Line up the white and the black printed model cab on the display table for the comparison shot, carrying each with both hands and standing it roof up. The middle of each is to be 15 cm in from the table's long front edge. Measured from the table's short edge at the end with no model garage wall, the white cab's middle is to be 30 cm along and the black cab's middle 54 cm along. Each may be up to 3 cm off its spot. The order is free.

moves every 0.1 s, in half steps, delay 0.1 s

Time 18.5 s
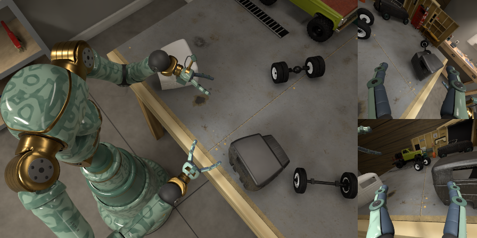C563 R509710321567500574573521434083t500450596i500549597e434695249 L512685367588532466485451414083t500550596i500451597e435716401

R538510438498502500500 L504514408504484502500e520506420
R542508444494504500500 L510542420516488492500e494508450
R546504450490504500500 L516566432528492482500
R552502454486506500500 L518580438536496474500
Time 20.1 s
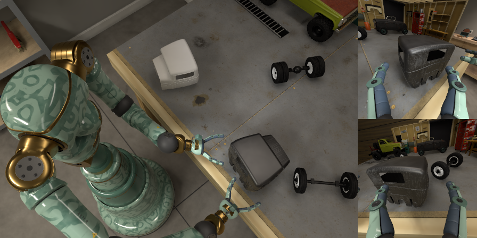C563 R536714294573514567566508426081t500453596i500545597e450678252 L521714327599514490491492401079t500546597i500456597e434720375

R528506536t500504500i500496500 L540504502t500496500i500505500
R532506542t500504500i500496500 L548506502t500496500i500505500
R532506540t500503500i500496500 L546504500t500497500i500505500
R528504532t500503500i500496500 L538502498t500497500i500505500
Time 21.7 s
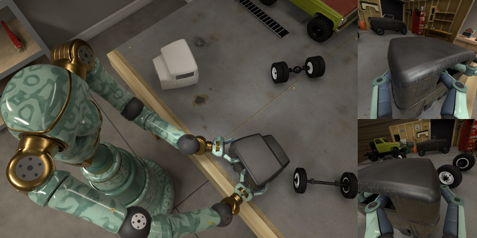C563 R548717305574513566566508425056t500459597i500526597e460682269 L537716326599514490491492401040t500529597i500478597e443716369

Ri500495500 Lt500496500i500505500
Ri500495500 Lt500495500i500505500
Ri500495500 Lt500495500i500505500
Ri500495500 Lt500495500i500505500
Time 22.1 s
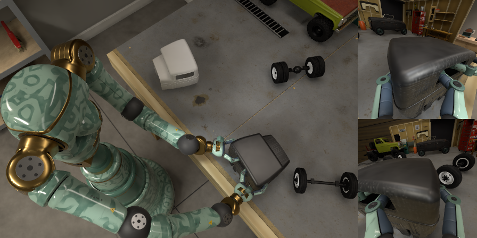C563 R548717305574513566566508425051t500458597i500520597e460682268 L537716326599514490491492401029t500524597i500484597e443716369

Ri500495500 Lt500497499i500505498
Ri500494500 Lt500490497i500514494
Ri500494500 Lt500484495i500522489
Rt500511500i500494498 Lt500483494i500521490
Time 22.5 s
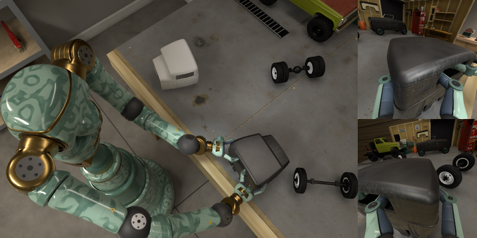C563 R548717305574513566566508425045t500458597i500514597e460682268 L537716326599514490491492401016t500519595i500492593e443716369

Rt500520499i500485493 Li500515494
Ri500488494 L498498502500502500500t500489497i500510498
Rt500509499i500494498
Rt500503500i500499501
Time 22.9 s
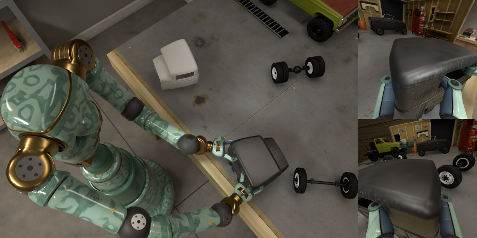C563 R547717305574513566566508425019t500475596i500505593e460682268 L537716327598514490491493401012t500516594i500493593e444716369

Li500512495
Ri500498500
Ri500497499
Lt500489496i500511497
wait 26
Rt500508501i500488495
hold
Rt500508501
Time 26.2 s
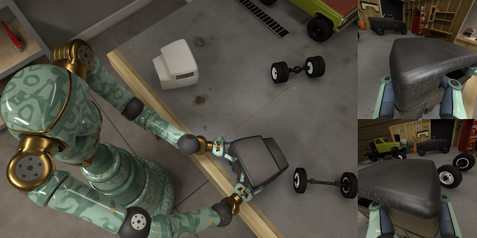C563 R547717305574513566566508425016t500475596i500502592e460682268 L537716327599514490491493401011t500515594i500493593e444716369

Rt500508500i500492497
hold
Ri500493498
hold
hold
Lt500488496i500511497
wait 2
R496490504 L494492502
R496482506 L492484504
R492470510 L490472508t500489496i500513496
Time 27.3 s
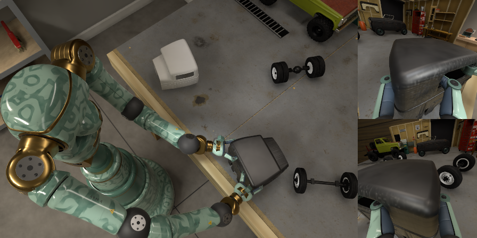C563 R547715306574513566566508425016t500476596i500503593e459681267 L537715327599514490491492401012t500515594i500492594e444716369

R488462516500498500500 L486462514500500500500
R484456526 L478456524500498500500
R478456538498496500500 L472458536500496500500
R470466550498494500500 L464466548500496500500
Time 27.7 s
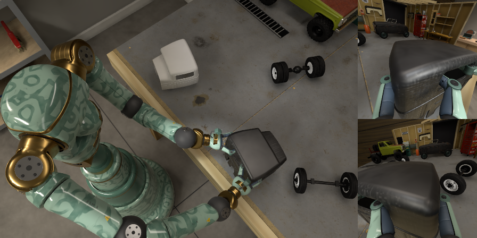C563 R545708310573513567567508426016t500476596i500503593e458678262 L534708331599514492493492401012t500515594i500492594e443717371

R466478560500494500500 L458478556500496498500
R462488566500494500500 L454488562500496498500e468514550
R460494570500494498500 L452494566500494500500e464512554
R458498572500492498500 L452498568500494500500e460508552
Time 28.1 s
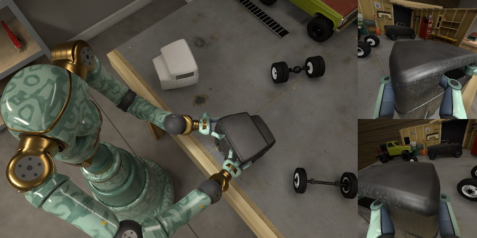C563 R538704323569514571570508429015t500476596i500502593e456678260 L525704343599514497498492400012t500515594i500492594e437720380

R458498572498492500500 L450498568500494500500e456506552
R458498572498492500500 L450498566500494500500e454504550
R458500570500492500500 L450500566500494500500e452500550
R460502568500492500500 L452502564500494500500e450496550
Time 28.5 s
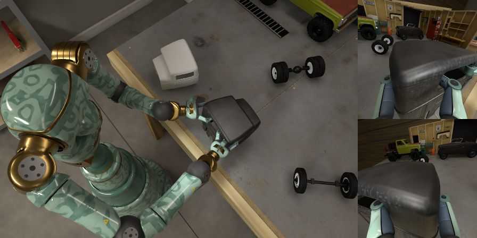C563 R528704340564514575575508434015t500476596i500502593e455687265 L514704360599514503504492400012t500515594i500492594e424721393

R462504566500494498500 L454506562500494500500
R466514558500494498500 L460516554500496500500
R470526550500494500500 L466526546500496500500
R478536538500496500500 L472534534
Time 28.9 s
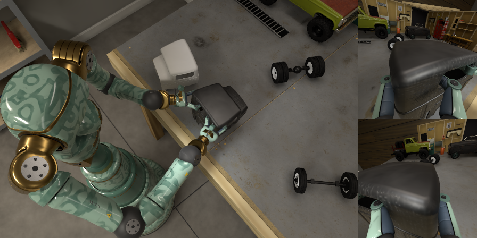C563 R520708353561514578578508438015t500476596i500502593e453695272 L506708372599514508509492401012t500514593i500492594e413720401

R484538524 L480538522
R490534514 L488534512500500500500
R494526508 L492528506
R496518504500498500500 L494520502e486504486
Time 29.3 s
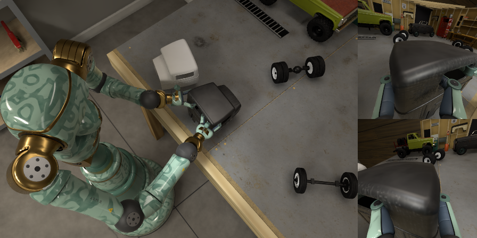C563 R518714357560514579578508439015t500476596i500502593e452699275 L504714376599514509510492401012t500514593i500492594e407719401

R498510502 L496510498e490504482
R500502500 L496504498e496502490
R500500500 Le498500498
hold
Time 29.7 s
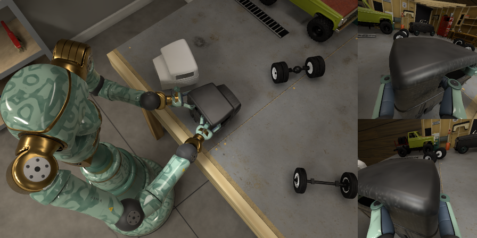C563 R518716357559513579579508439015t500476596i500502593e451699276 L504716376599514509510492401012t500514593i500492594e405720398

hold
Rt500503500i500496499 Lt500495499i500507498
R498498498t500499500i500499500 L494500498t500501500i500501500
Rt500498500i500502500 Lt500502500i500498500
Rt500497500i500504500 L496500498t500503500i500496500
R498498500500500500500t500491500i500518502 Lt500509501i500486501
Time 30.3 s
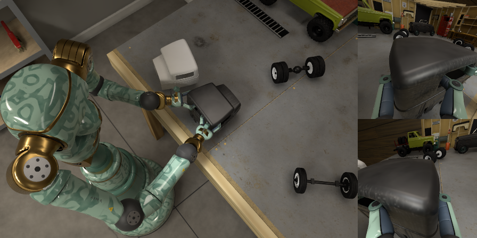C563 R518716357560514579579508439021t500473596i500505593e451699276 L503716376599515509510492401019t500519594i500489594e404720398

Rt500478499i500537502 Lt500524502i500470502
R498498500t500473497i500539503 Lt500536498i500463501
Rt500485499i500529501 Lt500522500i500474500
Rt500497500
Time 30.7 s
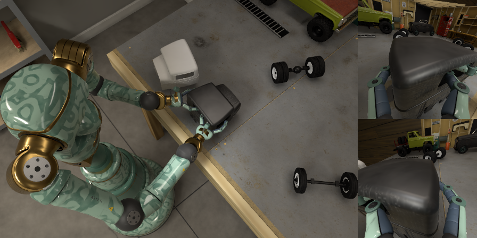C563 R518717357560514579579508439081t500448595i500540598e451699276 L503717376599515509510492401080t500548596i500457597e404720398

Ri500505499 Lt500499501i500497500
Rt500503501
hold
Lt500498501
hold
L492498498
Rt500498499 L482496498
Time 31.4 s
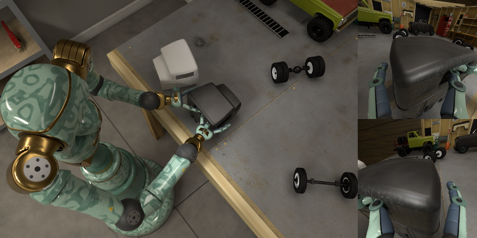C563 R518717357560514579579508439083t500452597i500549597e451699276 L503717376599514508510492401083t500550596i500451597e404720399

L468492496
R496498496t500499500 L460488496e468494502
R492498490 L464480496502498502500t500501500e478494508
R486496484 L474468498504496506500e498496510
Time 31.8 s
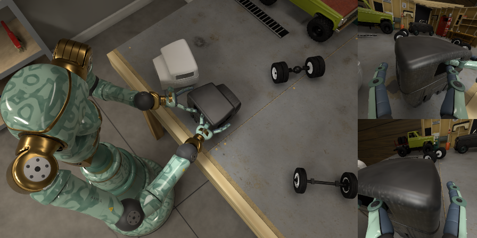C563 R518716357560514579579508439083t500450596i500549597e451700275 L496715376599515509510492401083t500549597i500451597e398719399

R476492470 L498452504504492510500e534504510
R466488454500500498500 L522438506504490512500e570510506
R456480440500500496500 L536430506506490516500e600512496
R448474432500500494500 L542426508506490518500e616508486
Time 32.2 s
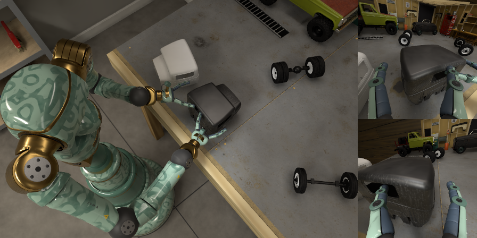C563 R512715349560513579579507439083t500450596i500549597e445700265 L498704377596522515517497401083t500550597i500451597e411720400

R448470432500498492500 L540432508506490516500e614500480
R454468440500498492500 L534442508504492514500
R466474458500498494500 L526458506502494510500
R478482474500500496500 L516474504502496506500
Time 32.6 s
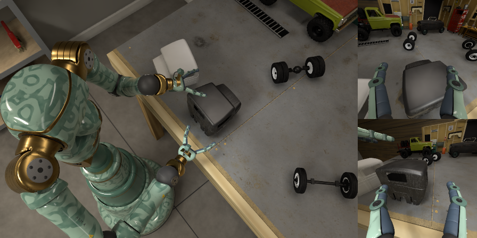C563 R502708335560510580580503440083t500450596i500549597e435697252 L507690378592533522523503403083t500550597i500451597e432719395

R490492488500500498500 L506488504
R496498498
L498498502
hold
